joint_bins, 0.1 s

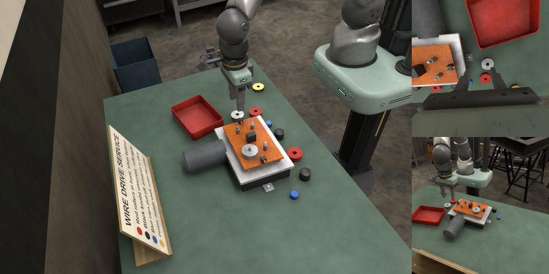R joints 5 26 24 109 -14 48 26, 503 124 89, 0 0 -100, 1 -100 0, 46. Torso joints 506. Camera 727 765 648, -13 -69 -71, -95 30 -12

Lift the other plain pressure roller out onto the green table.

120 130 129 118 128 136 135 107 128
